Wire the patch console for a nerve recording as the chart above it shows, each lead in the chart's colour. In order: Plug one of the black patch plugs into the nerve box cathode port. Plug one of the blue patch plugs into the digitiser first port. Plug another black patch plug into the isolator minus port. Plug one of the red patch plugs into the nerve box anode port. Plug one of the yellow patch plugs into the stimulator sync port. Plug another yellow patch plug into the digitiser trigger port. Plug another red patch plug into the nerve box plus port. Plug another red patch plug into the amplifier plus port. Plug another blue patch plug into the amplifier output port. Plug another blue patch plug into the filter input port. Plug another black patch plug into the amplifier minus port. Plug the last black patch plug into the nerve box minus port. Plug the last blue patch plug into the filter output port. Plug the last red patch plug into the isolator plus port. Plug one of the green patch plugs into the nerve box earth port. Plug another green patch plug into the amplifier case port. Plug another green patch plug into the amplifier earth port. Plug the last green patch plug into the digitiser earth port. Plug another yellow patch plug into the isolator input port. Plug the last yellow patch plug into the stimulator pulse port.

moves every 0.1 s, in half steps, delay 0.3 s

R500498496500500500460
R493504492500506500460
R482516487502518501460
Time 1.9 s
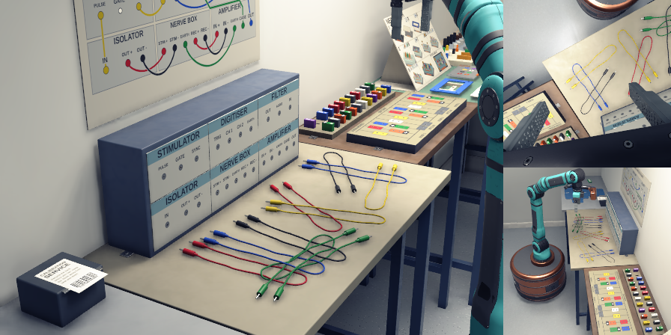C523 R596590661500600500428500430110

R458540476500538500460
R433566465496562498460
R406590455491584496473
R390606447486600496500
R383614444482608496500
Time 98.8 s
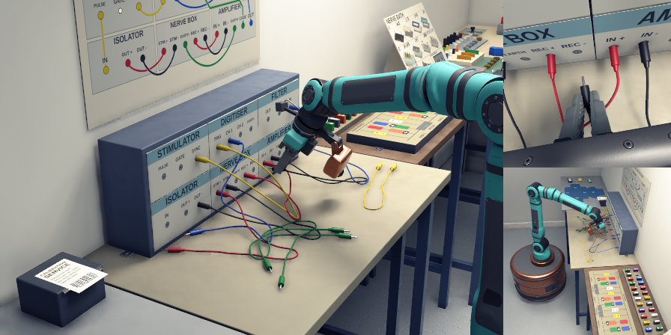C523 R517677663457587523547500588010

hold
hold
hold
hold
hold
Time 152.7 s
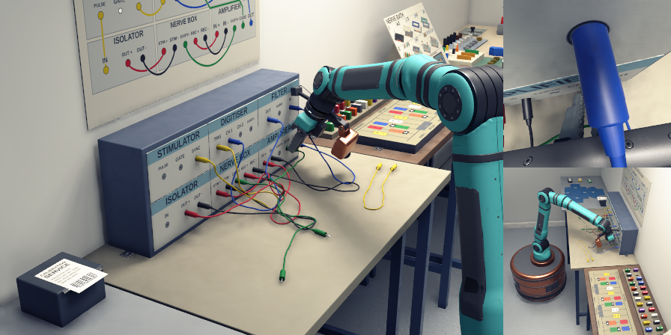C523 R530679706457586527553500585010

R502494496
R505488494
R511476485
R517464473
R523454449500498500500
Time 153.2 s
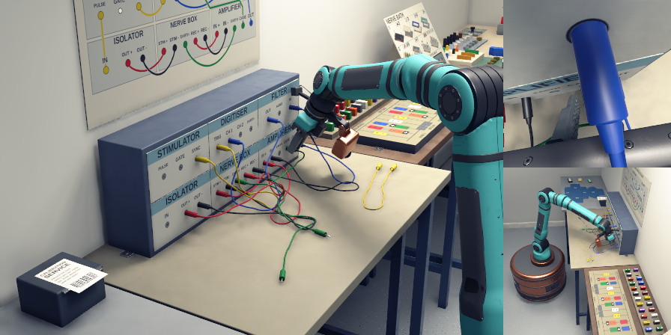C523 R530679705458587526553500585022

R527448422500494500500
R525448393500486500500
R521444364499476497500
R514446341498462495500
R505448322498448495500
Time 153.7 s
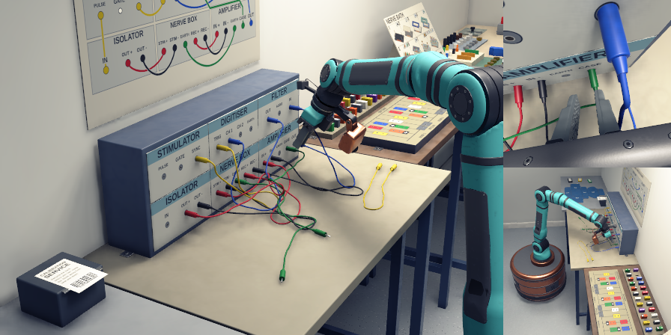C523 R534672698457587526552500586022

R496454309498432495500
R484460296498420495500
R475468288498410495500
R468472283498406495500
R466482282500402496500
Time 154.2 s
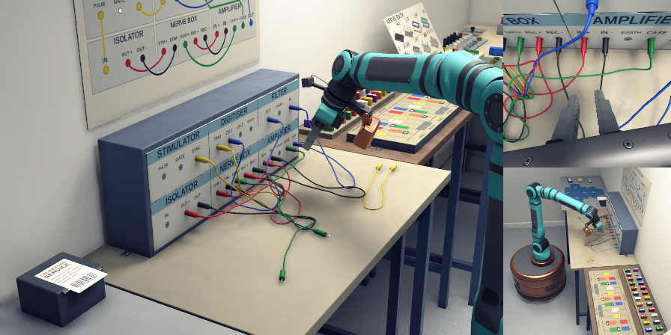C523 R536662666454588512524499597022

R465492285499402497500
R460506295499402497500
R458520304498404499500
R454532314497404501500
R454542318497404501500
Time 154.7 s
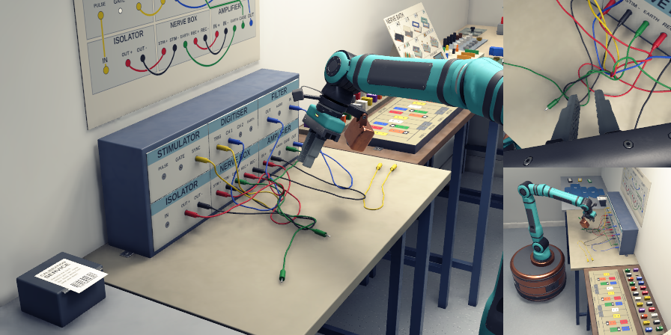C523 R531658624459590484462499593022

R454548327495408502500
R458556338495414502500
R461562356492424503500
R466572378492436503500
R471568405492450503500
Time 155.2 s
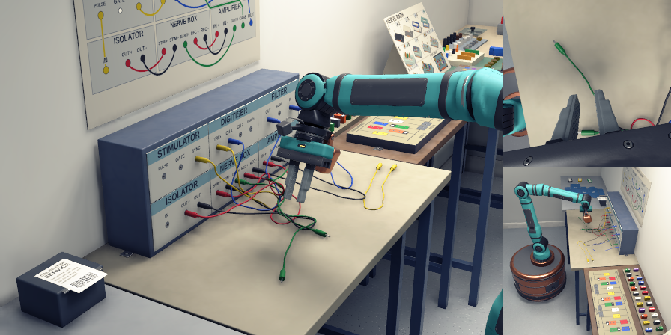C523 R522666589477590462415500552022

R479558431492464503500
R486538454495476502500
R494522475
R499508488497494501500
hold
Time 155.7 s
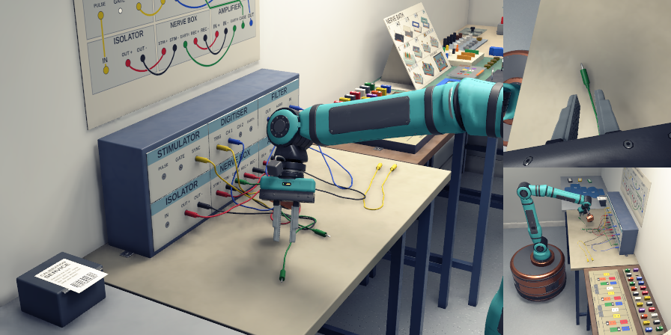C523 R517677569491588453402500519022

hold
R500498500
hold
hold
hold
R502498501
